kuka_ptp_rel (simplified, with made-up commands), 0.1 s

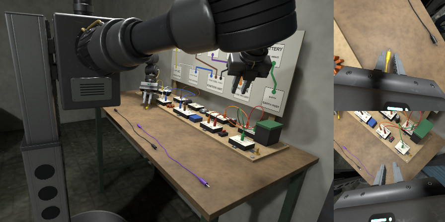R joints 129 71 -108 119 -66 24 88, 470 -346 274, 27 46 -85, 87 -50 0, 20. L joints 96 55 -118 107 -56 30 18, 405 294 43, -32 -47 -82, -82 57 0, 20. Torso joints 737. Base. Camera -32 -836 415, 43 84 -33, 90 -43 6

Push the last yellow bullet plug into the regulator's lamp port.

L: PTP_REL {A1 -0.94, A2 -0.11, A3 -0.09, A4 -0.66, A5 0.61, A6 -0.11, A7 -0.38}
